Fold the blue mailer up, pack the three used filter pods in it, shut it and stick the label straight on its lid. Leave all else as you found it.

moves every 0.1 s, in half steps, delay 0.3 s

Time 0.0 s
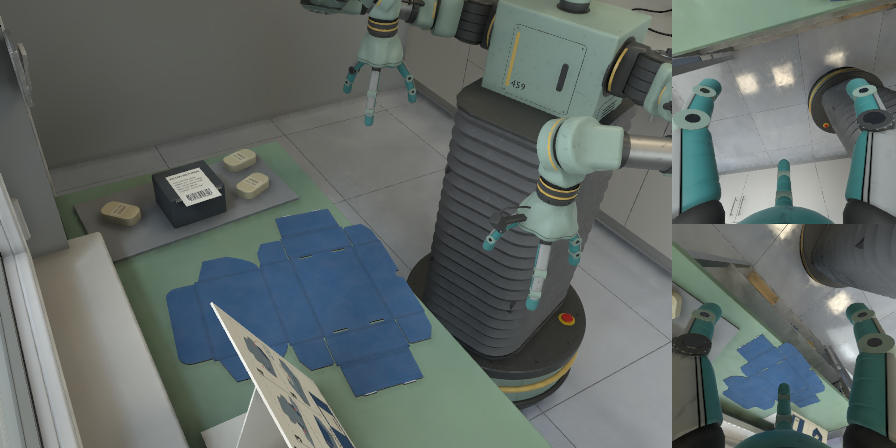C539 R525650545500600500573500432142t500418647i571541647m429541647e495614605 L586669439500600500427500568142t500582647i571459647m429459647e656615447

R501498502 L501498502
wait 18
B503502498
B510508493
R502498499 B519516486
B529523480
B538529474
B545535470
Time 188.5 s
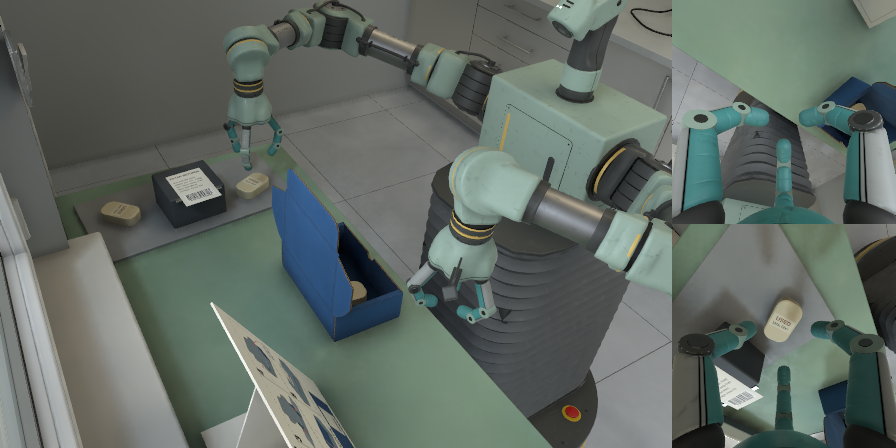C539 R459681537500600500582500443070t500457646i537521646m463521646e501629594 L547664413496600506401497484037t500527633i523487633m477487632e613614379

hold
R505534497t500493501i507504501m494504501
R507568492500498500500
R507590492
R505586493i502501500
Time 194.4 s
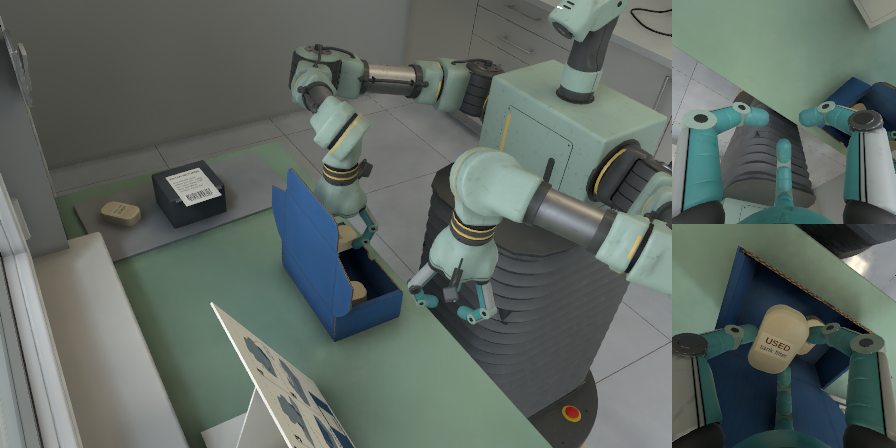C539 R506682465500600500547500412056t500460640i530517640m470517640e493630534 L547665413496600506401497484037t500527633i523487633m477487632e613614379

R500498504
hold
Rt500513496i498492498m505491497
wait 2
R496520502
R491544500
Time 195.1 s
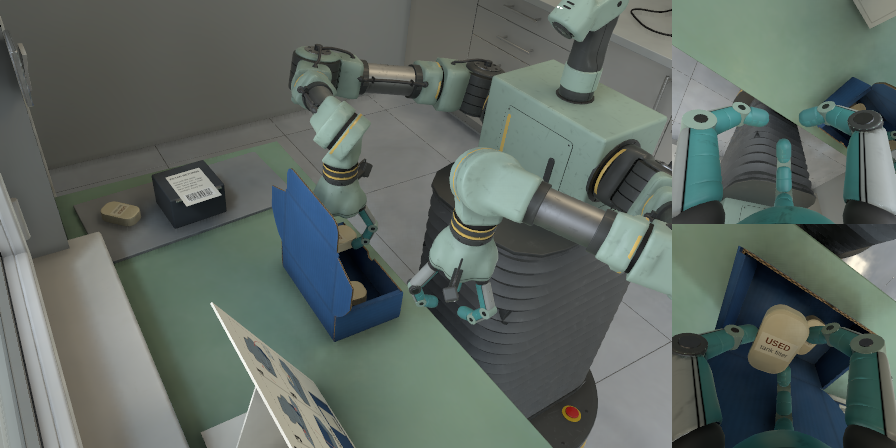C539 R505682465500600500547500412056t500460640i530517640m470517640e493630534 L547665413496600506401497484037t500527633i523487633m477487632e613614379

R491566500
R494574501
R498574501
R501570502
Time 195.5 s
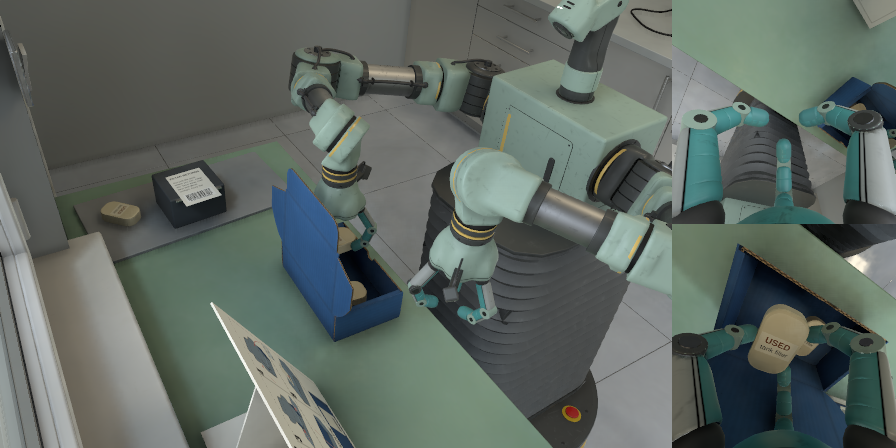C539 R505684465500600500547500412056t500460640i530516640m470517639e493632534 L547665413496600506401497484037t500527633i523487633m477487632e613614379

R502558504
R502544504
R502526504
hold
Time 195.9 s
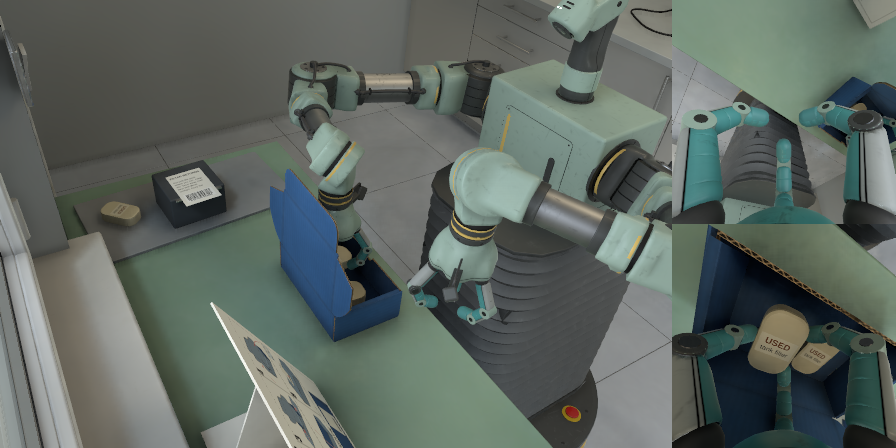C539 R504695465500600500547500412056t500460640i530516640m470517639e492640534 L547665413496600506401497484037t500527633i523487633m477487632e613614379

hold
hold
hold
Rt500507498i499497499m502495499
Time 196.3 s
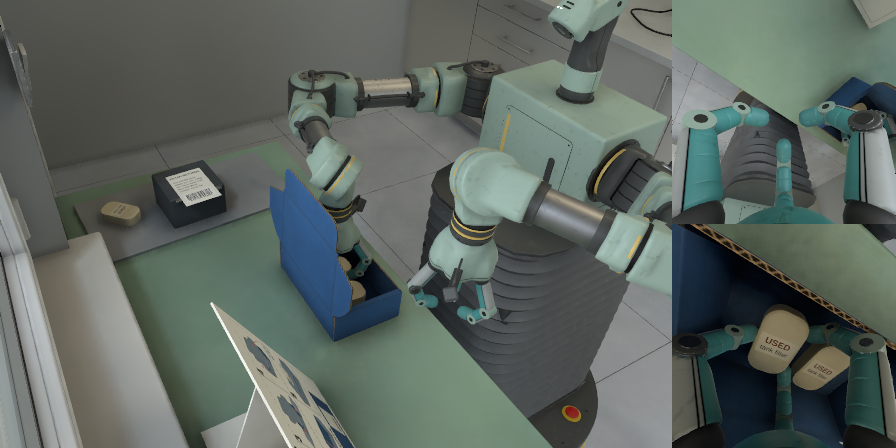C539 R504702465500600500547500412056t500460640i530516640m470517639e492644535 L547665413496600506401497484037t500527633i523487633m477487632e613614379

R501498502t500499500i499500500m501500500
Rt500498502i501501502m499501502
R501496502t500499503i503501504m497501504
R501478502t500498504i503501505m497501505
R501454502t500498503
R505412504i501500501
R513380511500498500500t500500501i501501500m498501501 L500496500
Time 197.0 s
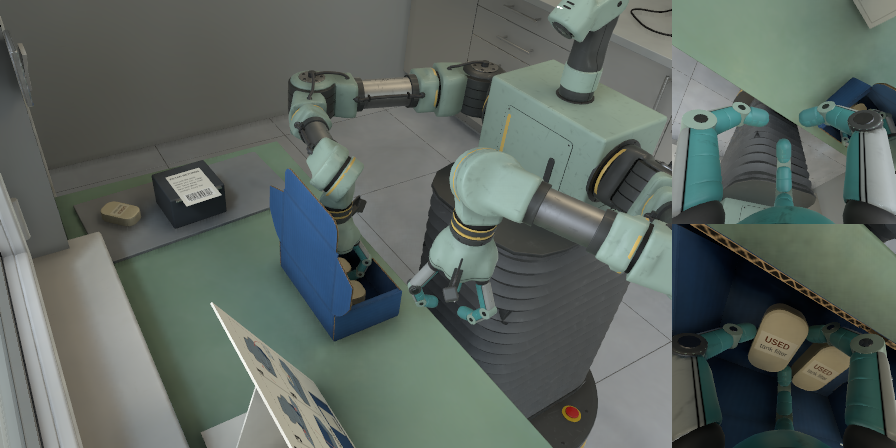C539 R504702465500600500547500412061t500458642i531518642m468519641e492644535 L547665413496600506401497484037t500527633i523487633m477487632e613614379

R532372535500490500500t500501500i502502499m498501500 L500496500500502500500
R552386565500480500500t500502500i503502500m498501500
R571414596500472500500i502502500m498501500
R582438617500464500500
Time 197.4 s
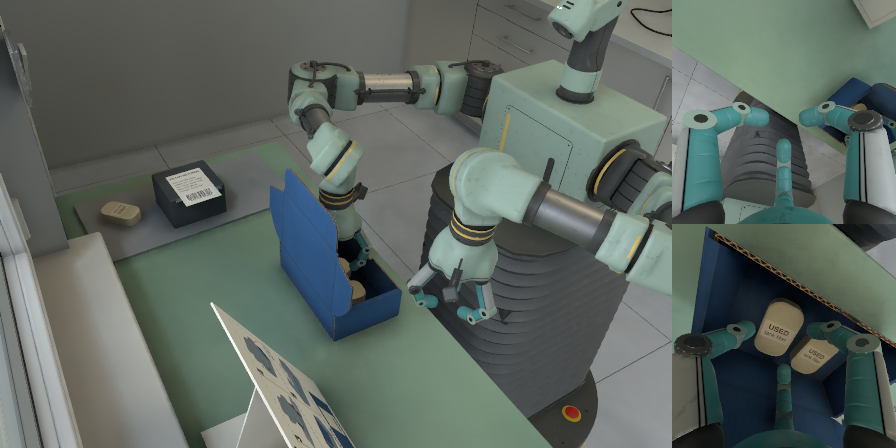C539 R504692466500600500547500412065t500455645i534518645m466520645e492637535 L547665413496600506401497484037t500527633i523487633m477487632e613614379

R589452630502460499500i501501500 L499498503
R593460634502458499500
R594464636502458499500
R591466629502460499500
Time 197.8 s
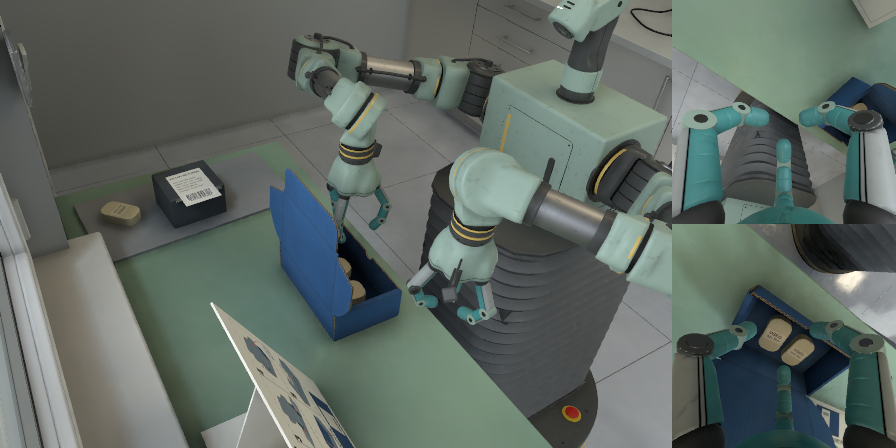C539 R514677477499600499558500419068t500457645i536521645m464521645e492627544 L547664413497600506401497485037t500527633i523487633m477487632e612614380

R567476596502470499500
R539486556
hold
hold
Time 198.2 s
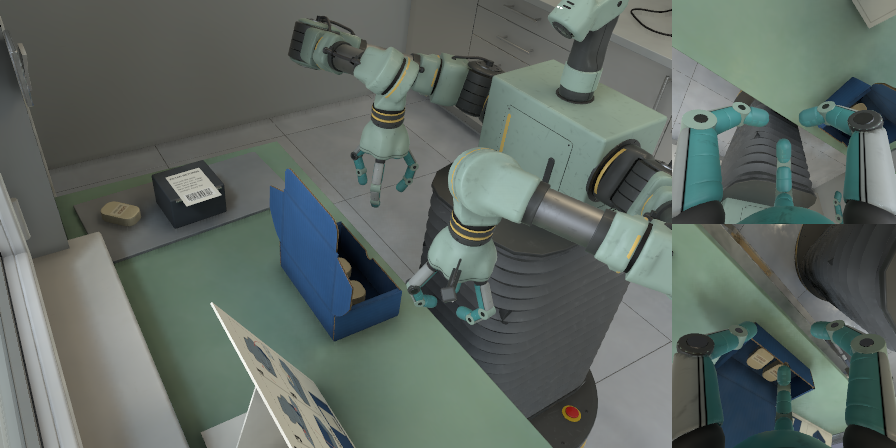C539 R528671498499600499574500433069t500457645i537521645m464521645e492624557 L547664413497600506401498485037t500527633i523487633m477487632e612614380

hold
hold
hold
hold
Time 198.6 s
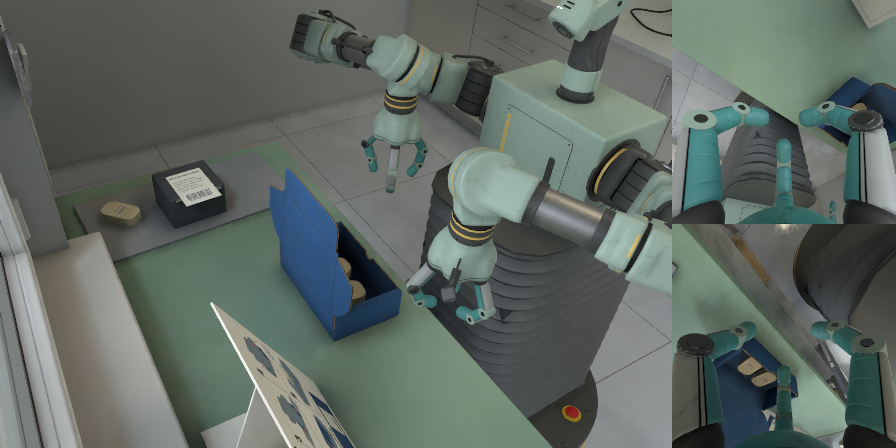C539 R532669504500600500579500439069t500457645i537521645m464521645e493623560 L547665413497600506401498485037t500527633i523487633m477487632e612614380

R503498501
L501498502
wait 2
R503498501 B500497504
B500488514
B500476530
L497496508499500498500 B501463545
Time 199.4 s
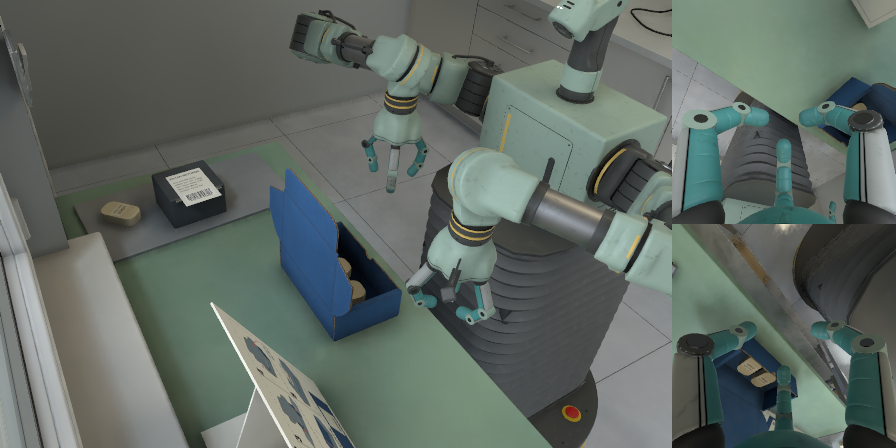C539 R533669504500600500579500439069t500457645i537521645m464521645e493623560 L547665413497600506401497485037t500527633i523487633m477487632e612614380

B502453558
B503446567
B503442572
B503441573
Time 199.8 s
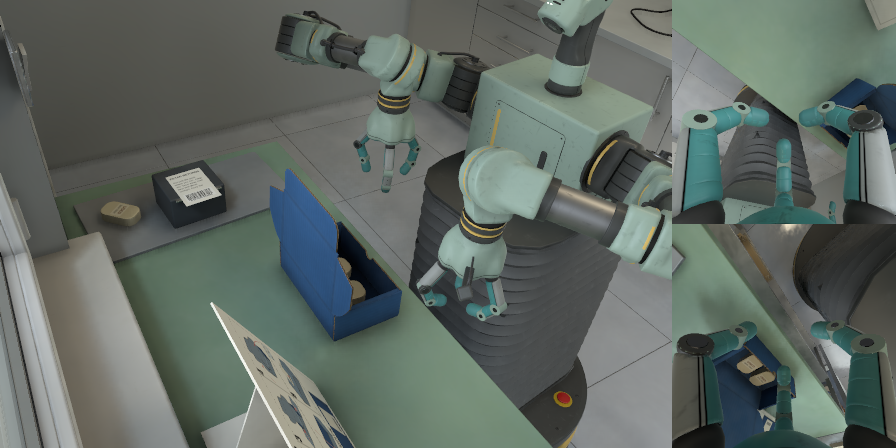C539 R529669505500600500584501446069t500457645i537521645m464521645e485623558 L550665414496600506403498477037t500527633i523487633m477487632e617614387

B503443570
B503449564
B502457554
B501468540
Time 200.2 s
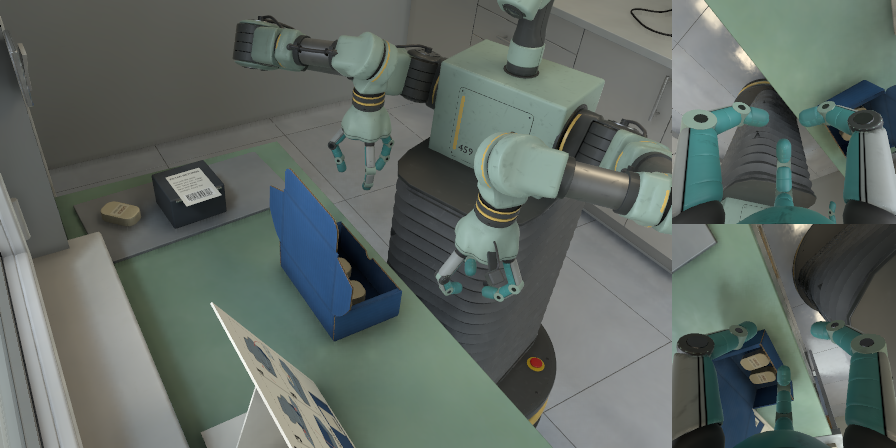C539 R518669506500600500593500464069t500457645i537521645m464521645e464623549 L557665422496600505409498458037t500527633i523487633m477487632e629614409

B500480525
hold
hold
hold
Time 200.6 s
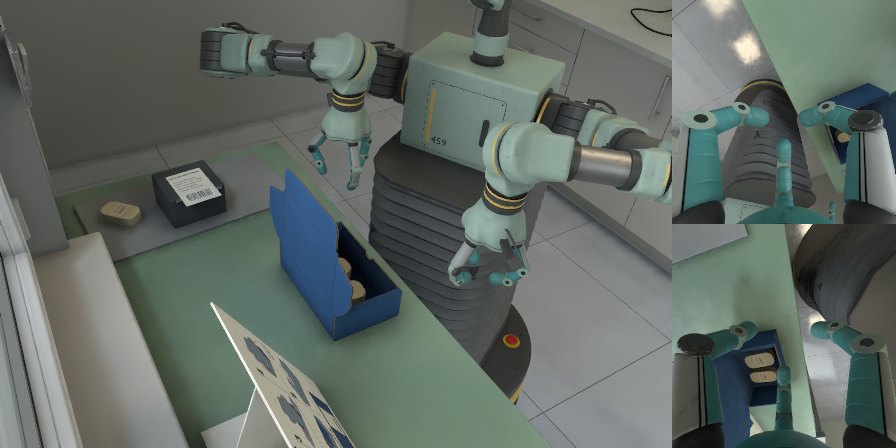C539 R508670505500600500598500480069t500457645i537521645m464521645e450623538 L561664429495600504418498443037t500527633i523487633m477487632e634614427

hold
hold
hold
hold
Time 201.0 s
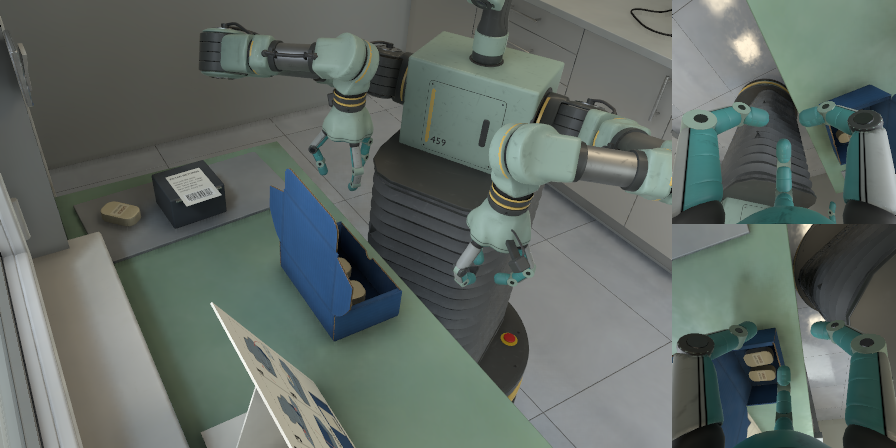C539 R509669505500600500598500481069t500457645i537521645m464521645e448623537 L562665429495600504418498443037t500527633i523487633m477487632e635614429

hold
R453500518500480500500t500498501i502501501m498501501
R402502536500458500500t500493501i507504501m493504501
R359504550500440500500t500493501i506504501
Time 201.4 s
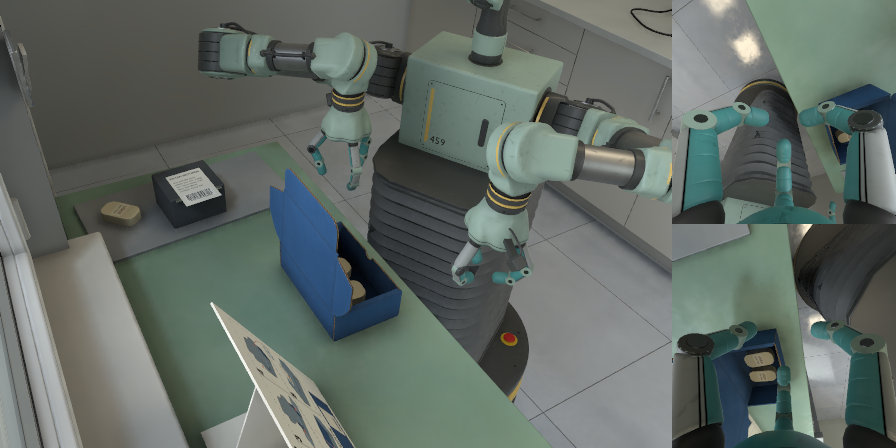C539 R509669505500600500598500481069t500457645i537521645m464521645e448623537 L562665429495600504418498443037t500527633i523487633m477487632e635614429

R341506555500434500500
R336506546500432500500
R332506530500434500500
R330504513500436500500
